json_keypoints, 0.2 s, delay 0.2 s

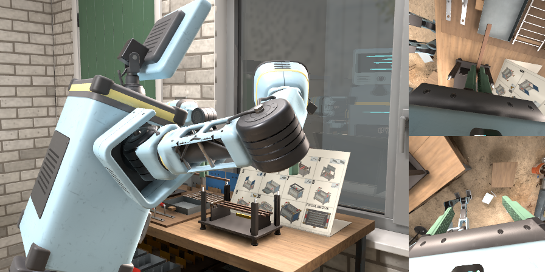R 330 -340 305, 1 0 -100, 0 -100 0, 110. L 418 203 178, 0 0 -100, 94 34 0, 6. Base. Camera -263 -1110 482, 46 88 -11, 89 -46 0
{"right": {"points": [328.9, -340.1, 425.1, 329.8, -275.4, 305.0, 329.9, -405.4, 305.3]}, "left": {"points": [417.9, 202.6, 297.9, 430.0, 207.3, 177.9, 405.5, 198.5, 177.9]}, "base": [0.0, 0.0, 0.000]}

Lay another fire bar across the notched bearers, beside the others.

{"right": {"points": [328.7, -340.2, 425.1, 329.7, -275.4, 305.0, 329.8, -405.4, 305.2]}, "left": {"points": [437.4, 102.3, 300.8, 447.6, 105.8, 180.9, 428.7, 99.0, 180.8]}, "base": [-0.2, 0.0, 0.000]}
